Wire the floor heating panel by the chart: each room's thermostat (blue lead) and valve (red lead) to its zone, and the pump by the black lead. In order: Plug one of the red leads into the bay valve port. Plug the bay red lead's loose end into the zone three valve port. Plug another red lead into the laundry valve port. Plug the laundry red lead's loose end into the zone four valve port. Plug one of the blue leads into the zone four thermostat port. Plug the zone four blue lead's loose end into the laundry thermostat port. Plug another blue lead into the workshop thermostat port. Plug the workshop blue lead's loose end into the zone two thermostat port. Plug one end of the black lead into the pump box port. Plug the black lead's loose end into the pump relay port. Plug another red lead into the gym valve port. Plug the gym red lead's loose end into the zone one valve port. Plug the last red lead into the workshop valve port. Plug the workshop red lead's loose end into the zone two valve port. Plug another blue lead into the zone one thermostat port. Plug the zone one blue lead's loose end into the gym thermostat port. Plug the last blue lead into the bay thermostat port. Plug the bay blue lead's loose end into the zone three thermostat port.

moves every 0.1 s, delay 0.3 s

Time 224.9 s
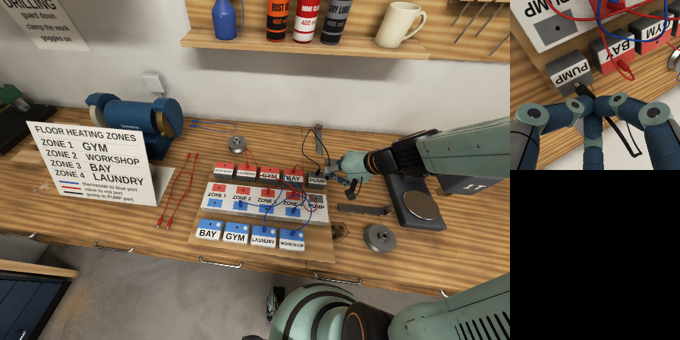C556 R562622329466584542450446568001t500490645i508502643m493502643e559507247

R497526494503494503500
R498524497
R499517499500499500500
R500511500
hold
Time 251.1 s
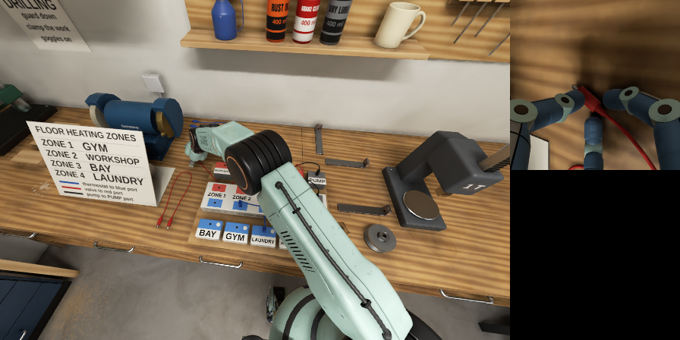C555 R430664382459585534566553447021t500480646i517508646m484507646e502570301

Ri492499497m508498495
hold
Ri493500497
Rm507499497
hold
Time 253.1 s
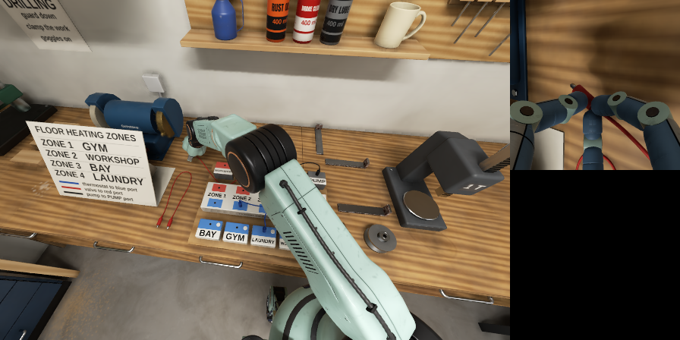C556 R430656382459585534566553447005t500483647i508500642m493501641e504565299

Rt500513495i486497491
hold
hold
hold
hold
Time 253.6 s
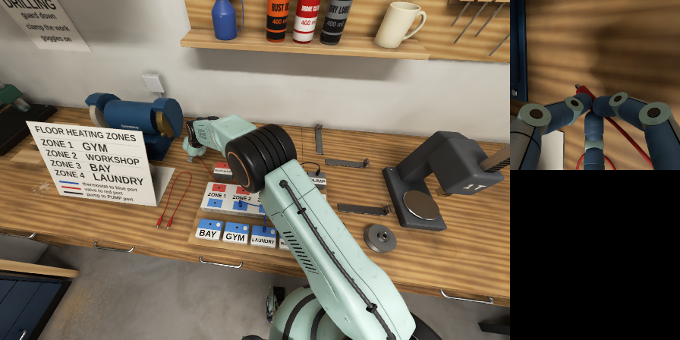C556 R430656382459585534566553447002t500489648i508502643m493503642e504565299

hold
R501496499
R502492497499498498500
R506487491496495494500
R511483484493492489500
R517478476491488483500
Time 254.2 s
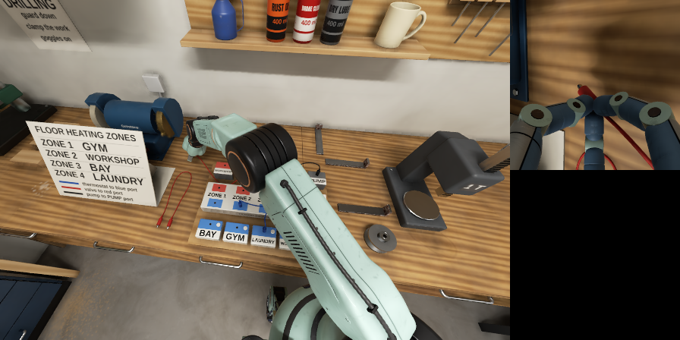C556 R430655382459585534566553447001t500490647i508502643m493503642e504564299

R521475470489485479500
R524474465488483474500
R526473462488482471500
R527474461489482470500
R527475460491482469500
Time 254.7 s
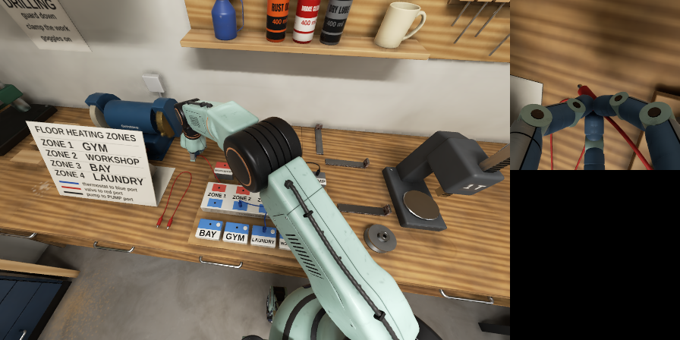C556 R439645369480597513587524457001t500490647i508502643m493503642e504559297

R528475459494482468500
R527477459496482469500
R525483462498483472500
R522492468500485476500
R517503476501488482500
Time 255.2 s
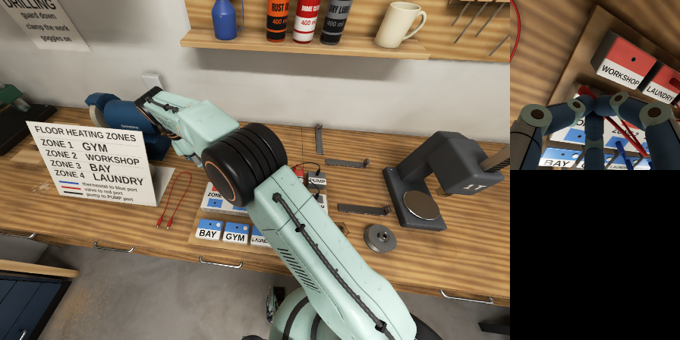C556 R455631348532595501594468488001t500490647i508502643m493503642e497556289

R511514484501492488500
R506521492500496493500
R502522497
R501517499
R501511499
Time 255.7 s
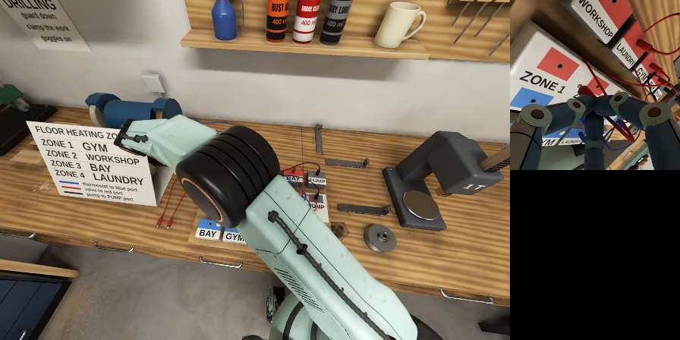C556 R465631335560579511579439506001t500490647i508502643m493503642e493550280

R500505500
hold
hold
hold
R499503500
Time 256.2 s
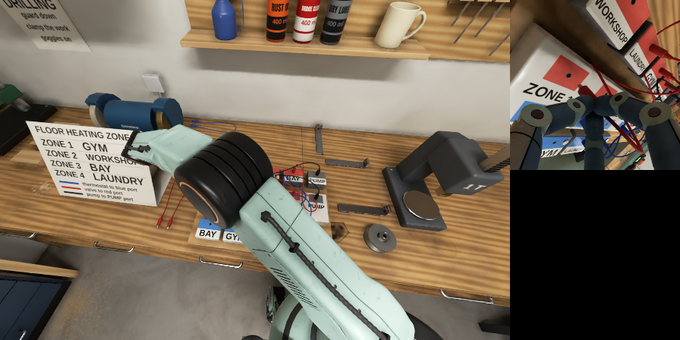C556 R465638335561578511578438507001t500490647i508502643m493503642e491553281

R498506499501500501500
R498508499
R498508499
R499509500501500500500
R499507500
R500505500
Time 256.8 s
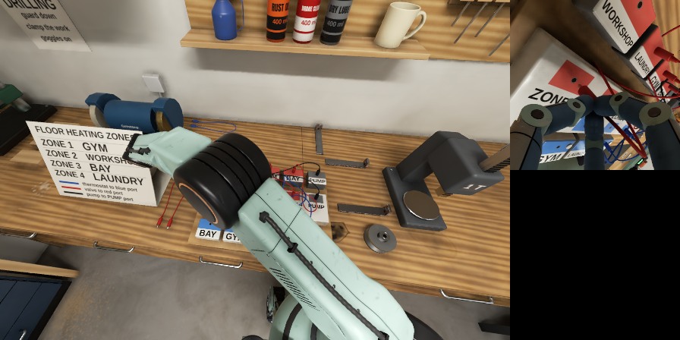C556 R465640334561579512579439506001t500490647i508502643m493503642e490554281

R500503500
R500503500
hold
hold
hold
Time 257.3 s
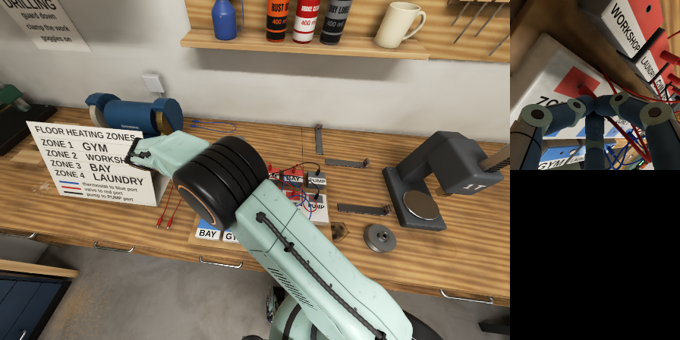C556 R464643334561579512579438506001t500491647i508503643m493504642e489555281

R500503500
R499504500
R499506500
R500507500
R500507500
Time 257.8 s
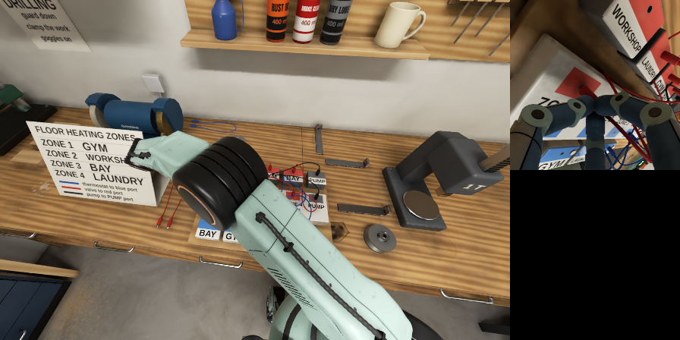C556 R464643334561579513579438506001t500491646i509503643m493504642e489556281

R500508500
Rt500489500
Rt500488500
Rt500488499
R500504500t500497501m515492489
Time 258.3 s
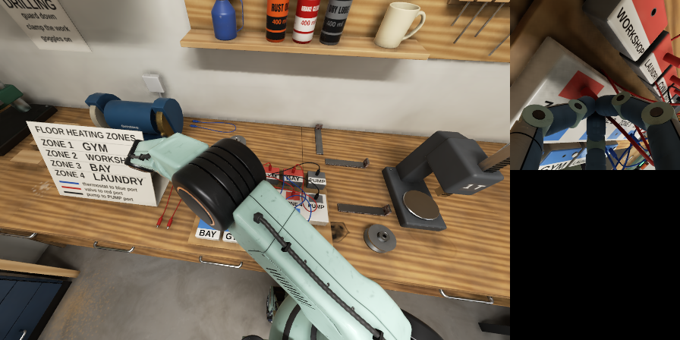C555 R463645334561578513579438506001t500492646i509504643m493505641e489557281

Rt500503501m515493489
R500503500t500506501
R500501500
R500500500
R500499500
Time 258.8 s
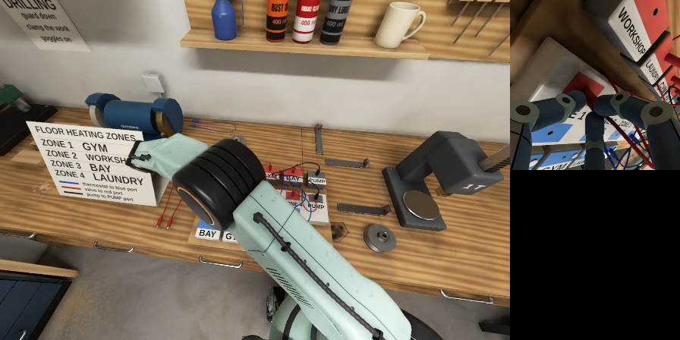C555 R463645334561578513578438506007t500483647i509502642m493504641e489557281

hold
hold
Rt500494500i506508504m493507505
Ri512511506m487511507
Ri513513506m485512508
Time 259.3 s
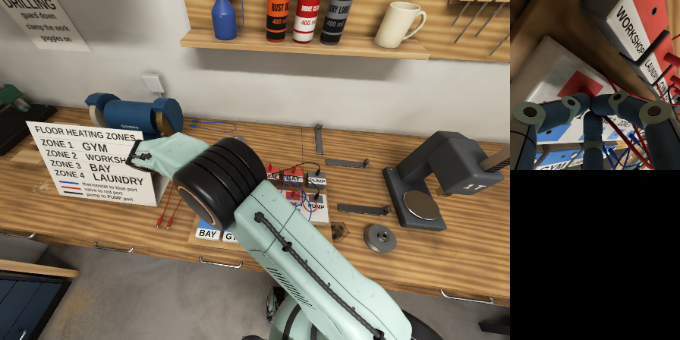C556 R464644334561578512579438506004t500486647i509500642m493502641e489556281

Ri508507503m491505504
R500500500i501501500m499500500
Ri498498499
Rm503498499
R500497500
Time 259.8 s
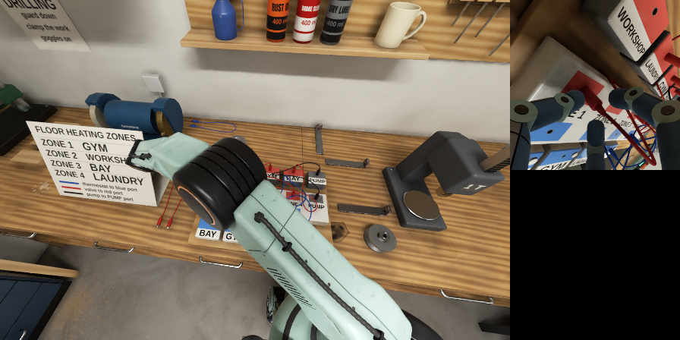C556 R464644334561579512579439506027t500480647i519512647m481511648e489556281

R500492500
R500485500
R500478500
R498472501499498502500
R496469502498495505500
R493471502496491509500
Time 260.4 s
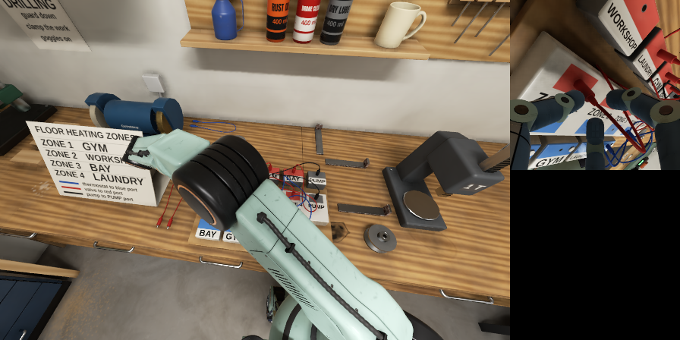C556 R464640334560579512579439506024t500480647i518510647m483510647e490555281

R488475502494486514500
R482485500491480519500
R477495496487475523500
R473506490485471525500
R470514485484470524500
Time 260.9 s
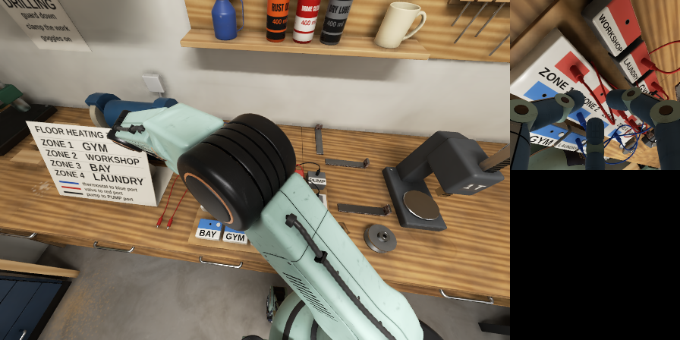C556 R459625335544589516585454524024t500480647i518510647m483510647e496543277

R468521480482469522500
R466525478479469520500
R466526479477469518500
R466525481476469515500
R468525483476472511500
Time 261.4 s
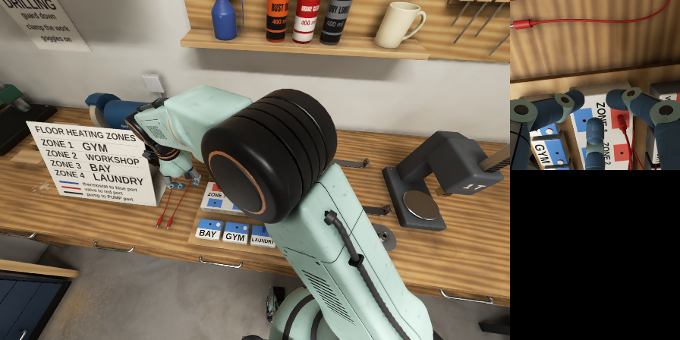C555 R442632327499600498566503575024t500480647i518510647m483510647e504535276

R471526486478476508500
R479523491483482505500
R486520494488487503500
R493515496493493501500
R498512497
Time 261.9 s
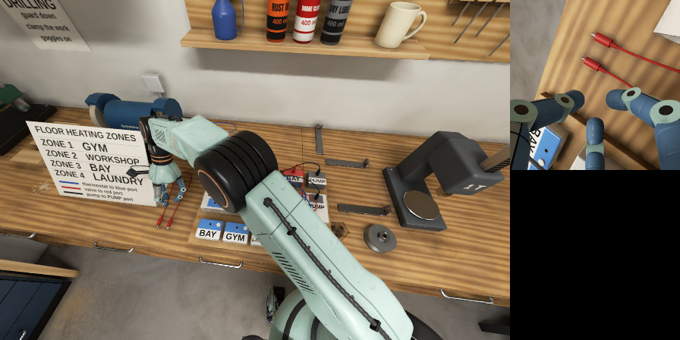C556 R425644317490589455519546587024t500480647i518510647m483510647e494559288

hold
R500502500
hold
hold
R499505496
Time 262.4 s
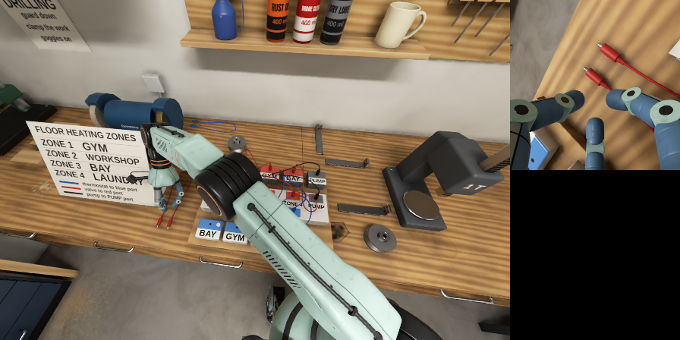C556 R423650316494585447511553584024t500480647i518510647m483510647e489576292

R499511492
R498518488
R497523486500499501500
R497523489
R499521492
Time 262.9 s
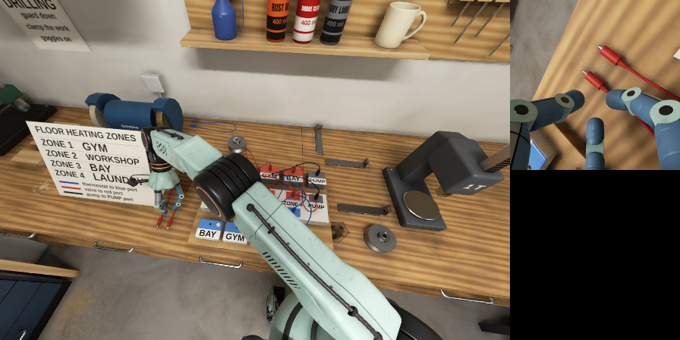C556 R422653314494585447511553584024t500480647i518510647m483510647e488576291

R500516496
R500511498
R499507500
R500506499
R500506499i500502501m499503501
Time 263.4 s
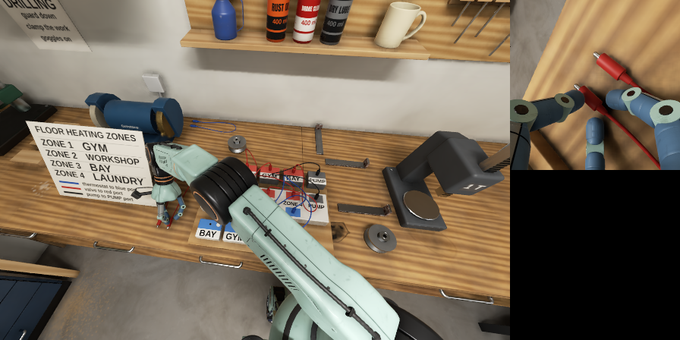C556 R421663309493584447509554584023t500480647i518510646m483509647e487578290

Ri500503501m499505501
Ri500504502
R500504498500500499500i500505502m499507502
Ri501506502
Ri501507502m499508502
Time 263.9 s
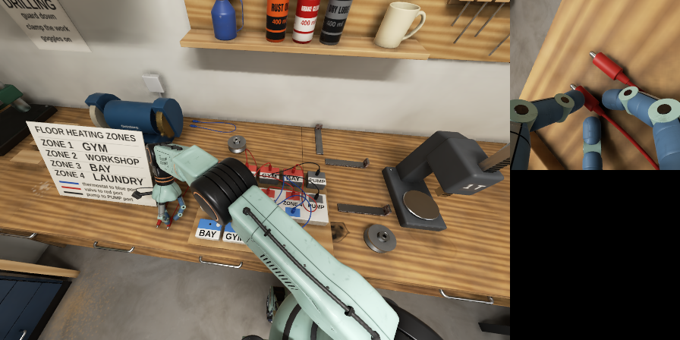C556 R421664310493585447509553584021t500480647i517507645m483506645e486579290

R500505499i491497501m509497501
Ri484493493m515493493
Ri486494493m514494493
Ri495499496m506499496
Ri495501498m506501498
Ri494500498m507500498
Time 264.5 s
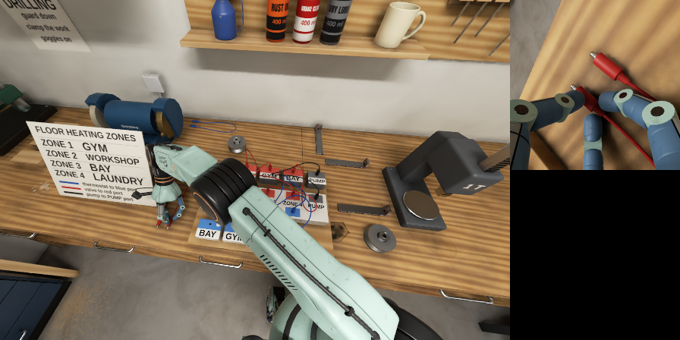C556 R421665309494585447510553584012t500480647i510504645m490504645e486579290

hold
hold
hold
hold
R500496500
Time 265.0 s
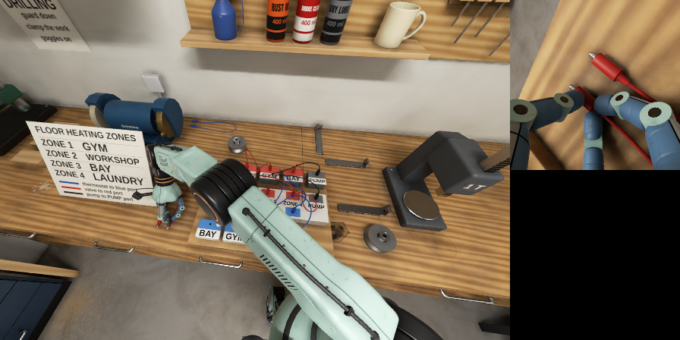C556 R421665309494585447510553584010t500480647i509503644m491503644e486579290

R500489500
R500481500i493498497m508498497
R500477500i491497496m509497496
R500484500i489496495m510497495
R500494500i488496494m511497494
hold
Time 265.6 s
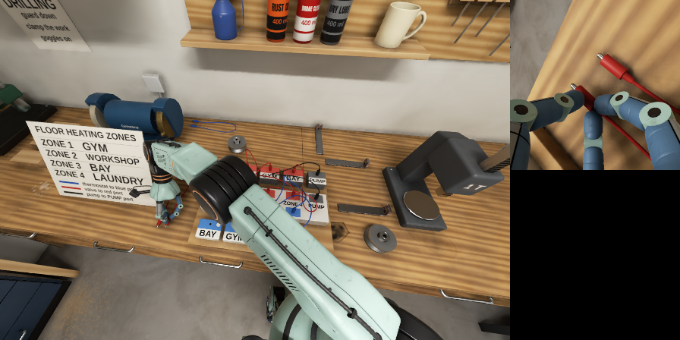C556 R421659309494585447510553584009t500480647i509503644m492503644e487576290

R500500500m512498494
Rt500507500i489497493m510498495
Ri483494488m516493488
Rt500506500
Rt500507499
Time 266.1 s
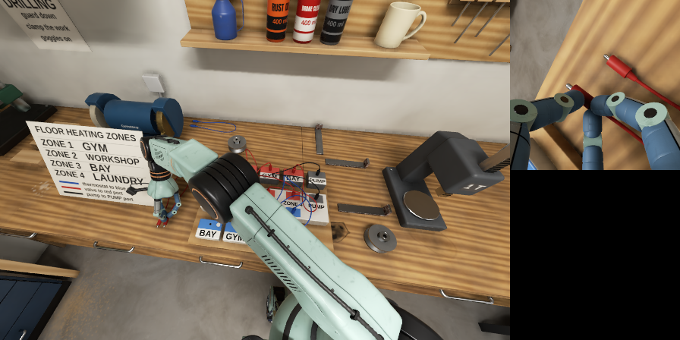C556 R421656309494585447510553584006t500480647i507500643m493501643e487574289

Rt500509498m517495489
Rt500512496i483496489
Rt500512494
Rt500511493i483495489
hold
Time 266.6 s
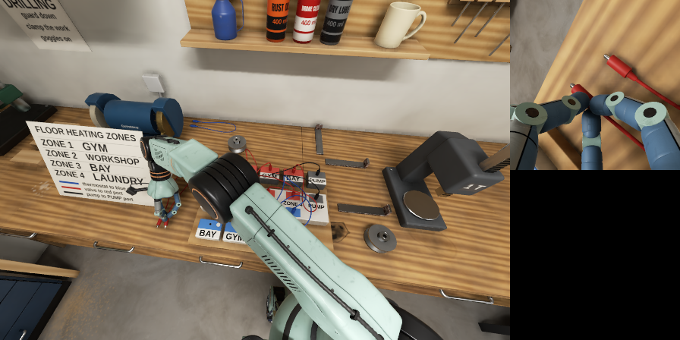C556 R421656309494585447510553584003t500486648i507499643m493500643e487574289

hold
hold
R500497501
R502493503502498500500
R506488508506495501500
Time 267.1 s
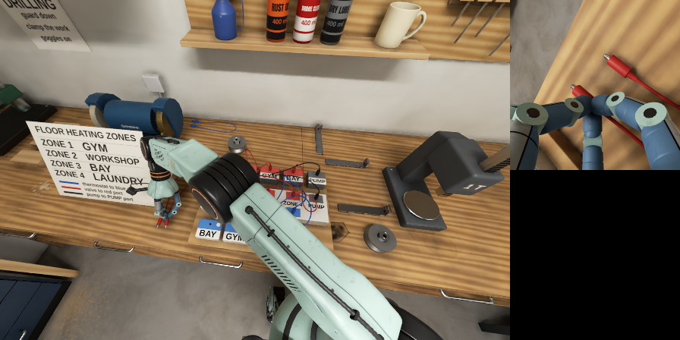C556 R421657309494585447510553584000t500490645i507500644m493501643e487574289

R509484513509491502500
R515480520514486502500
R519477526519482503500
R522476531522480506500
R523476533524478507500
